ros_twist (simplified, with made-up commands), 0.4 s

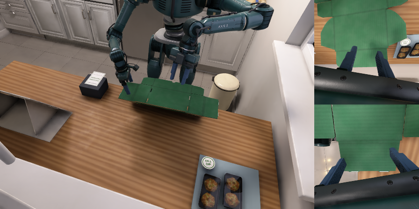R 429 -163 839, -3 24 -97, 97 25 3, 100. L 560 130 1082, 34 -10 -93, 33 94 2, 44. Base. Camera 1184 208 1621, -64 -17 -75, -29 96 3

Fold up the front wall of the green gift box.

right_twist: {linear: {x: 0.011, y: 0.142, z: 0.002}, angular: {x: -0.19, y: -0.21, z: 1.08}}
right_gripper: {position: 0.100}
left_twist: {linear: {x: -0.246, y: 0.055, z: -0.088}, angular: {x: 0.53, y: -0.09, z: -0.76}}
left_gripper: {position: 0.056}
cmd_vel: {linear: {x: 0.000, y: 0.000}, angular: {z: 0.000}}
